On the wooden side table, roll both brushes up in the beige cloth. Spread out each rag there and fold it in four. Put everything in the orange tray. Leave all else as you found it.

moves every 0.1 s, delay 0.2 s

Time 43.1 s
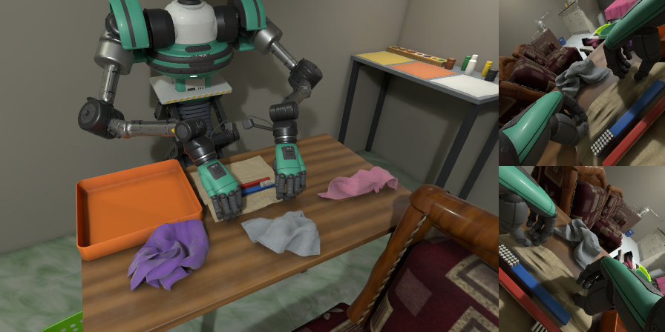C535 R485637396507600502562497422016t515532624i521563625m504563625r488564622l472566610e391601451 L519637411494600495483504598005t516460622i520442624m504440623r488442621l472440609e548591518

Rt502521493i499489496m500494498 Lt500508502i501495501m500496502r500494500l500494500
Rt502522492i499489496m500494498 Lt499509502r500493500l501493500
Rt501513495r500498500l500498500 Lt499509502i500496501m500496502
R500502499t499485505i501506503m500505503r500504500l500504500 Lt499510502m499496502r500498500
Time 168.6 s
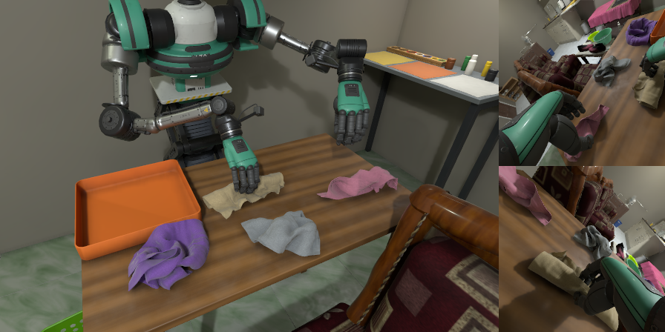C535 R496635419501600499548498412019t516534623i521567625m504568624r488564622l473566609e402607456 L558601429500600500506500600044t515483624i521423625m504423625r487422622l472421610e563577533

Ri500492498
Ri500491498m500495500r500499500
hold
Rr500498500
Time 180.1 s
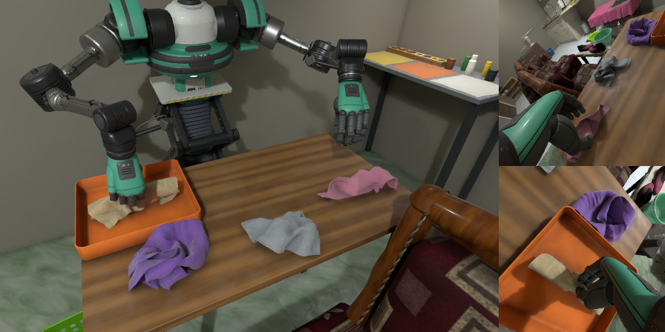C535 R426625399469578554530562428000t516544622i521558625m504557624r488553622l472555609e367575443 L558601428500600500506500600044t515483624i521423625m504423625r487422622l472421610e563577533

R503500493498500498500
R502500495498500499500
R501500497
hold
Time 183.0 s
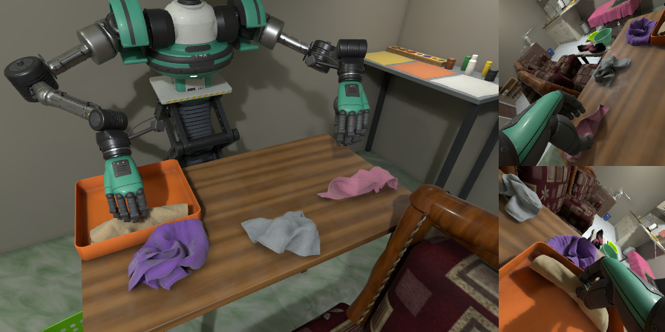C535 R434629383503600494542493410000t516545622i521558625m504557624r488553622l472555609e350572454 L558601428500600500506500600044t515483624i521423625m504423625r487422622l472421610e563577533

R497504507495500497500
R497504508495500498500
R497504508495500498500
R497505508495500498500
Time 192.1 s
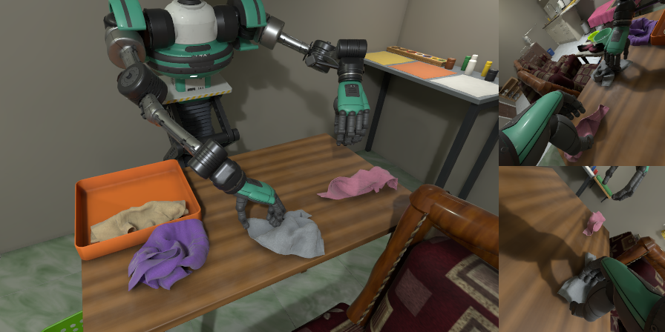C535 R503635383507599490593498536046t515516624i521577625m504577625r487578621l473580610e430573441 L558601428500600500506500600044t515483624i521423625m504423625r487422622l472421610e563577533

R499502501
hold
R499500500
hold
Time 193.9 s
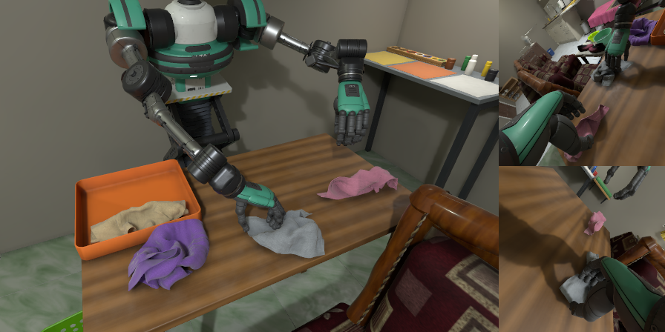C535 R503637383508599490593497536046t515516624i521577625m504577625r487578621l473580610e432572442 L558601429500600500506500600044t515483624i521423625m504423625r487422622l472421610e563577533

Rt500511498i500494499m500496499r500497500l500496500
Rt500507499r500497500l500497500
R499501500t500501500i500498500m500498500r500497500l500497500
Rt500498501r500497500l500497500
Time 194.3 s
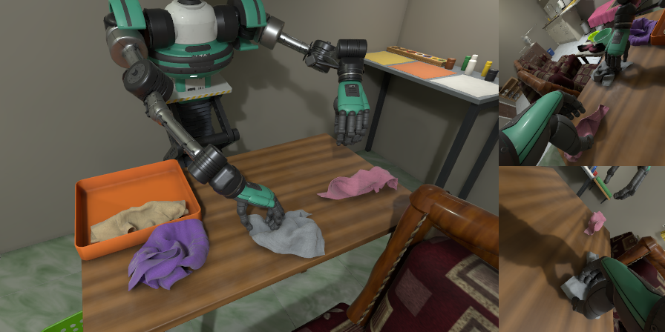C535 R504637383508599490593497536030t515527623i521572624m504573624r487571621l472573610e433572442 L558601429500600500506500600044t515483624i521423625m504423625r487422622l472421610e563577533

Rt500497501m500499501r500497500l500497500
R500502500t500497501i500500501
Rr500498500
Ri500499501m500499500l500499500
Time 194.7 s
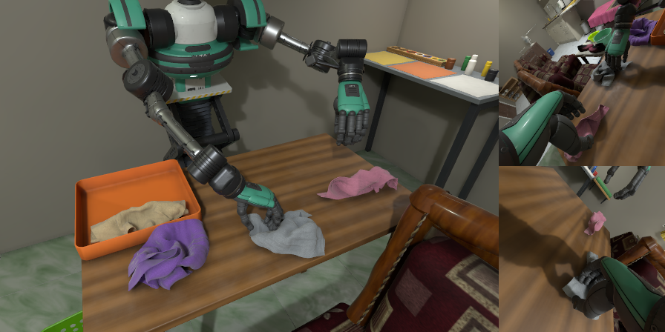C535 R503637383508599490593496536030t515526623i521571625m504572625r487568621l472570610e433571443 L558601429500600500506500600044t515483624i521423625m504423625r487422622l472421610e563577533

R499501500m500499500r500498500l500498500
Rr500500501l500499500
Rt500497500i500502500m500501500r500504500l500503500
Rt500496501i500503500m500502500r500507500l500507500
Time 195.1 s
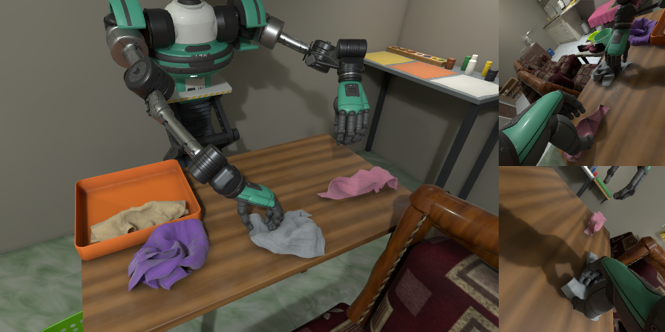C535 R504637383508599490593496536030t515525624i521570626m504571625r487566621l472568610e433571443 L558601429500600500506500600044t515483624i521423625m504423625r487422622l472421610e563577533

Rt500496500i500503500m500503500r500507500l500508500
Rt500497500i500504500
Rt500496500
Ri501503500
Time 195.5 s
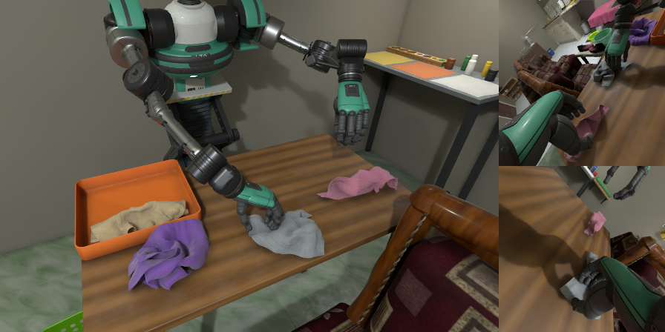C535 R503637383508599490593496536035t515522624i521572625m504573625r487573622l472575610e433571443 L558601429500600500506500600044t515483624i521423625m504423625r487422622l472421610e563577533

Rt500499501m500499500r500499500l500501500
Rt500502500i500499500r500495500l500495500
Rt501507499i500496499m500498499l500494500
Rt501511498i500494499m500497499
Rt501511498i500494499
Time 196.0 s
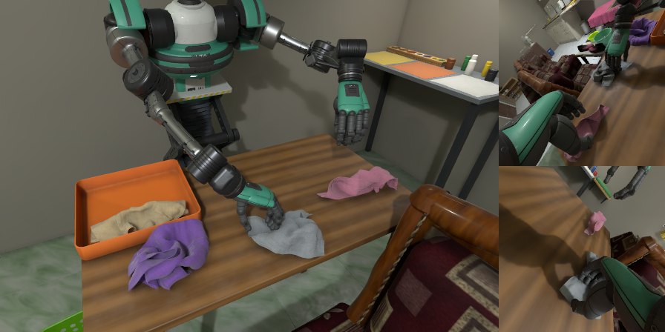C535 R503637383507599490593497536036t515522624i521573625m504573625r487570622l472572610e433571443 L558601429500600500506500600044t515483624i521423625m504423625r487422622l472421610e563577533

Rt501508499m500498500r500499500l500498500
Rt500505499i500496500m500498500r500498500l500498500
Rm500498500r500497500l500497500
Rt500503499i500496500m500497500r500497500
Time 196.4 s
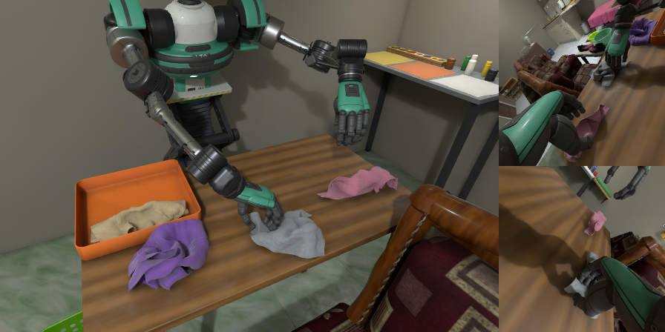C535 R504637383508599490593497536020t516533622i521568624m504569624r487568622l472569610e433571443 L558601429500600500506500600044t515483624i521423625m504423625r487422622l472421610e563577533

Rr500497500l500497500
R500501500t500502500i500497500m500498500
Rt500502500i500497500m500498500r500498500l501498500
Rt500502500r500498500l501498500
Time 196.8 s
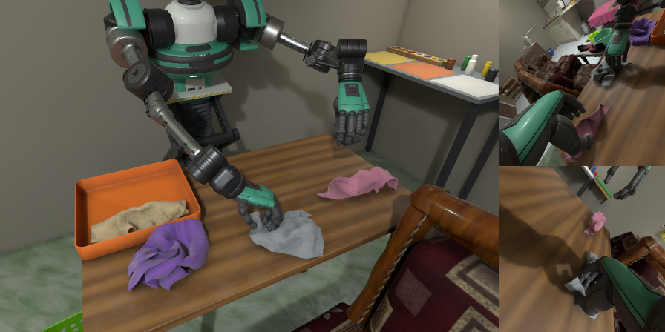C535 R504637383508599490593496536015t516536622i521564624m504566624r487564622l472566610e433571443 L558601429500600500506500600044t515483624i521423625m504423625r487422622l472421610e563577533

Rt500503500i500497500m500498500r500498500
Rr500498500l500498500
Rt500503499i500497499m500498500r500498500l500498500
R499502500m500498500r500497500l500498500
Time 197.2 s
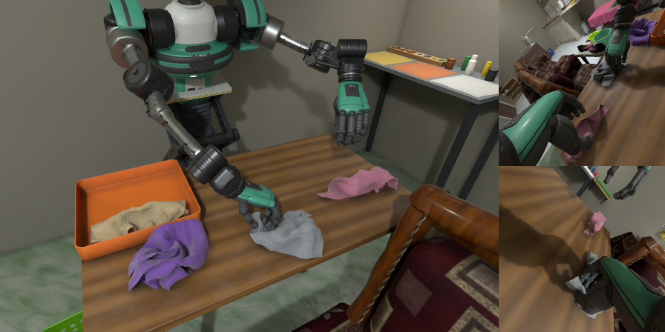C535 R504637383508599490593496536009t516539622i521562624m504564624r487562622l473564610e433571443 L558601429500600500506500600044t515483624i521423625m504423625r487422622l472421610e563577533

Rt500500501i500499500l500498500
R499501500t499497502i500501501m500500501
Rt499496502
Rt499496501r500499500l500498500
Rr500498500
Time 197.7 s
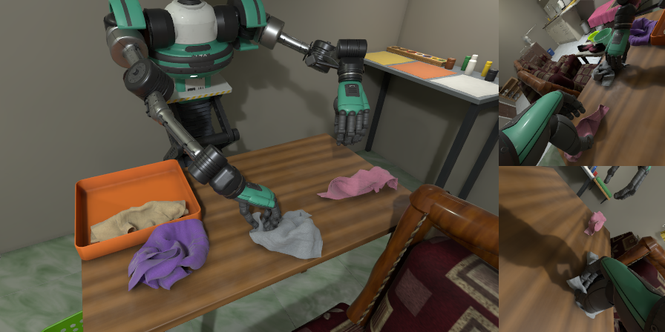C535 R504637383508599490593496536007t516539622i521560624m504562624r487559622l473562610e433571443 L558601429500600500506500600044t515483624i521423625m504423625r487422622l472421610e563577533

hold
Rt500498501
hold
Rt500498501i500501501r500502500l500501500
Ri500500501m500498500r500503500l500503500
Rt500501500i500501500m500499500r500500499l500500499
R499501500t501506499i500499500m500498500r500498500
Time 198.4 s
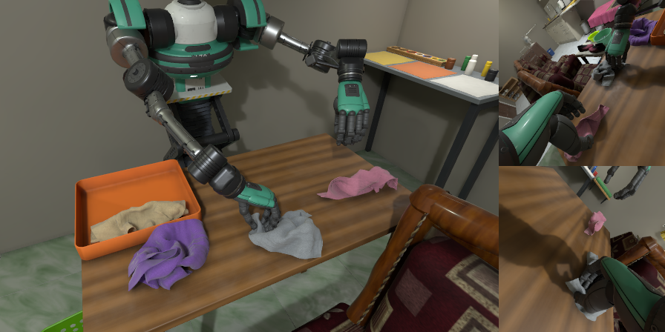C535 R504637383508599490593496536011t515535624i521560625m504562625r487559622l473561610e433571443 L558601429500600500506500600044t515483624i521423625m504423625r487422622l472421610e563577533

Rt501510497i500497499m500498499l500498500
R500500500
Rt500506498i500497499m500498499r500499500l500499500
Rl500499500
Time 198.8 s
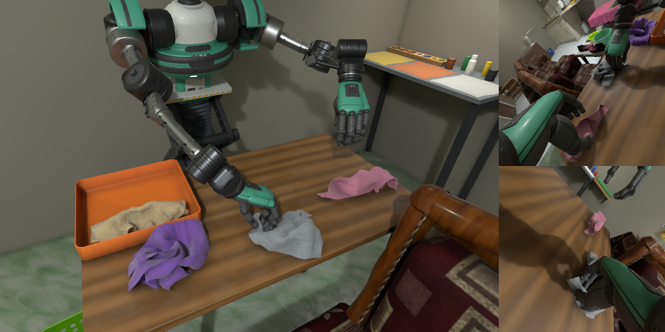C535 R503637383508599490593497536002t516542622i521559624m504560624r487557622l472560609e432572442 L558601428500600500506500600044t515483624i521423625m504423625r487422622l472421610e563577533

Rm500499500
hold
Ri500497499r500499500l500499500
Rm500499500
hold
hold
Rt500504499
hold
hold
Rm500499500
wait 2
R499495501500501500500t500505498i500496499m500498499r500499500l500499500
R499489501
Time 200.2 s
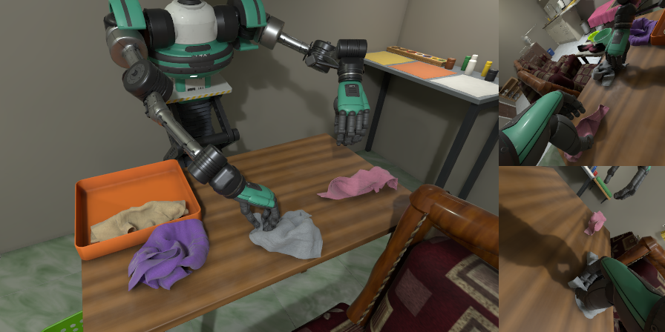C535 R504637383508599490593497536000t516543622i521559624m504559625r487556622l472558609e433572442 L558601428500600500506500600044t515483624i521423625m504423625r487422622l472421610e563577533

R498484502500502501500
R499481503500502501500
R498480504500503501500
R498479504500503500500
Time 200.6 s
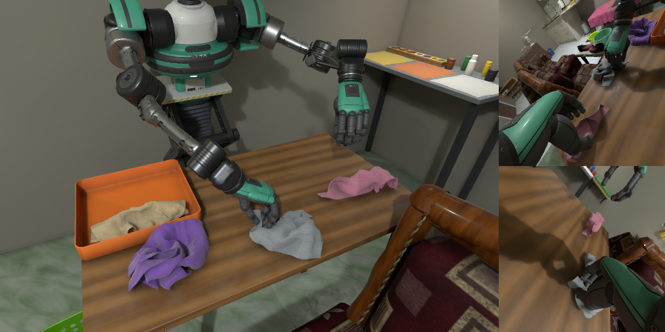C535 R503633384506599490594498535000t516543622i521559624m504558624r487555622l472557609e425575440 L558601428500600500506500600044t515483624i521423625m504423625r487422622l472421610e563577533

R497479504500504500500
R497479504500504500500
R497480504501504500500
R498480505502505499500
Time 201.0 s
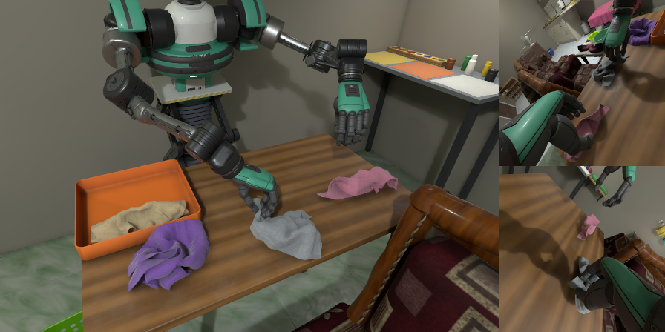C535 R502624385505599489595498530000t516543622i521559624m504558624r487555622l472557609e418576438 L558601428500600500506500600044t515483624i521423625m504423625r487422622l472421610e563577533

R498480505504506499500
R496480505505507499500
R496480505507508499500
R495481506508508498500
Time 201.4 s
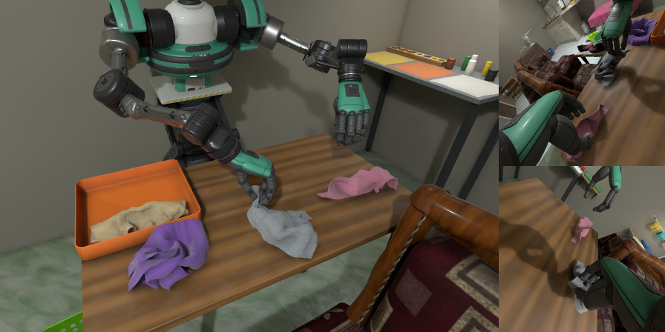C535 R501616387505600492597496523000t516543622i521559624m504558624r487555622l472557609e413576437 L558601428500600500506500600044t515483624i521423625m504423625r487422622l472421610e563577533

R495480506509509497500
R494480506510509497500e487497497
R494480507511509497500
R494480507511509497500
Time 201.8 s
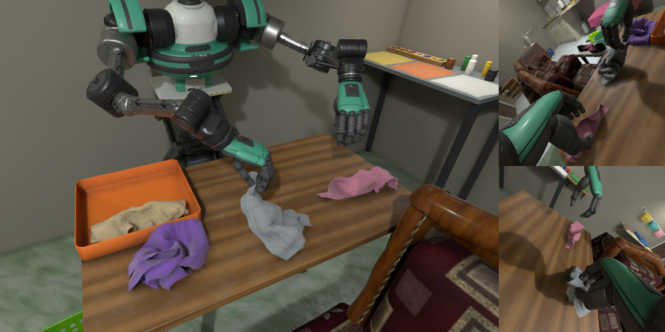C535 R499608390508600503599492510000t516544622i521559624m504558624r487555622l472557609e409575436 L558601428500600500506500600044t515483624i521423625m504423625r487422622l472421610e563577533

R495480507511510496500
R494480507511510496500
R494480508510509496500
R494480508510509496500
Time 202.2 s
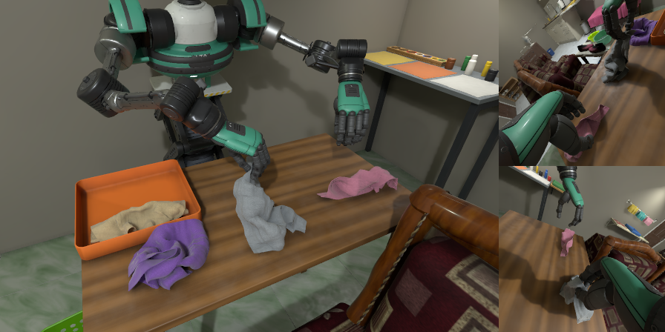C535 R497600393514598516599486495000t516544622i521559624m504558624r487555622l472557609e404576435 L558601428500600500506500600044t515483624i521423625m504423625r487422622l472421610e563577533

R495479508510509496500
R495479507509509497500
R495478508508508498500
R494478508508508498500
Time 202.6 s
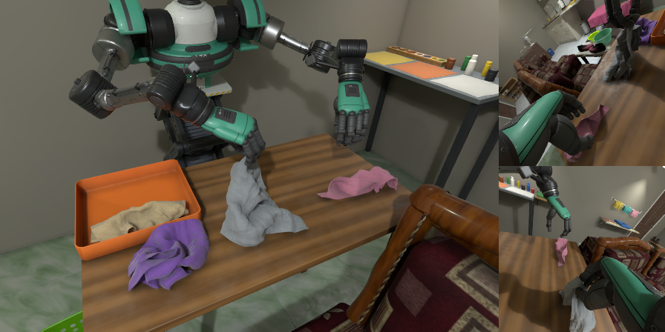C535 R495592396522594527597483481000t516544622i521559624m504558624r487555622l472557609e398576435 L558601428500600500506500600044t515483624i521423625m504423625r487422622l472421610e563577533

R494476509509508497500
R494475509509509497500
R494474510508509497500
R494473510508509496500e484496500
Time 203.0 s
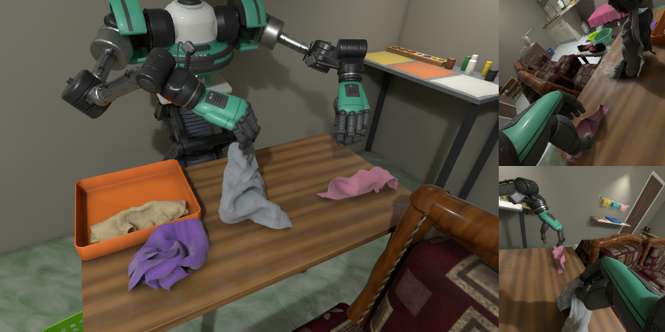C535 R494584399528590534593483469000t516544622i521559624m504558624r487555622l472557609e395576436 L558601428500600500506500600044t515483624i521423625m504423625r487422622l472421610e563577533

R494473511508509496500
R493473510508510496500
R493473510508509496500
R494474510508509495500
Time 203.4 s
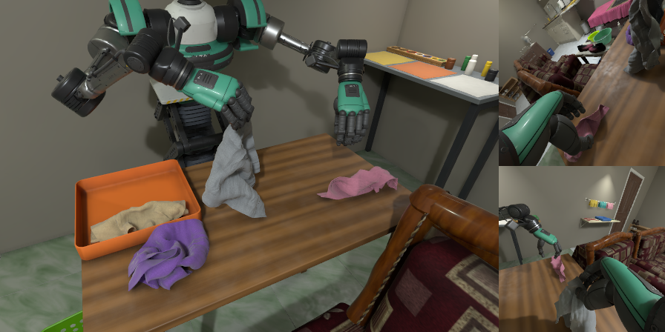C535 R491572404538583540587483454000t516544622i521559624m504558624r487555622l472557609e388574436 L558601428500600500506500600044t515483624i521423625m504423625r487422622l472421610e563577533

R494476510507508495500
R494478510506508495500
R495479509505507496500
R496481508505506496500
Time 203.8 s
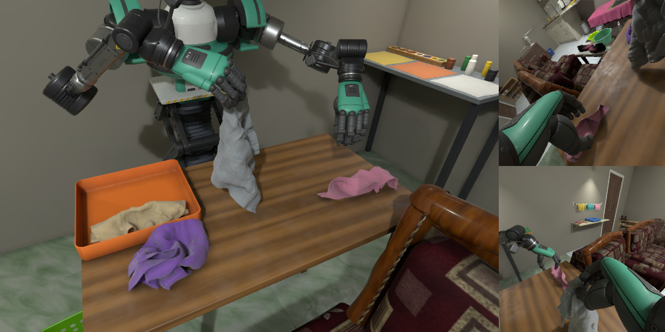C535 R489561408549576543579483441000t516544622i521559624m504558624r487555622l472557609e383574436 L558601428500600500506500600044t515483624i521423625m504423625r487422622l472421610e563577533

R496483506504505497500
R496487505503504497500
R498492504
R499497502501501499500
